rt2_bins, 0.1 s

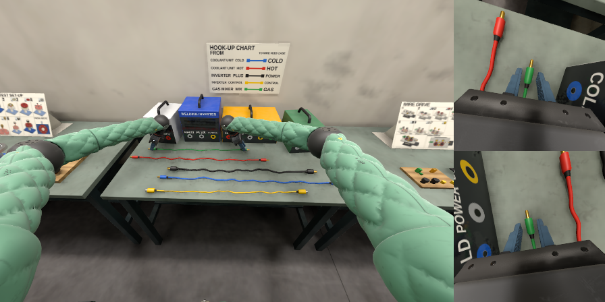R 933 -64 829, 1 -50 -87, -100 -3 0, 31. L 909 528 829, -3 50 -87, 100 5 -1, 31. Base. Head 3 40. Camera 153 9 1472, 75 4 -66, 5 -100 0

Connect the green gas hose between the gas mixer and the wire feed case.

0 128 128 125 128 128 128 183 128 128 125 128 128 128 184 128 128 128 128 128
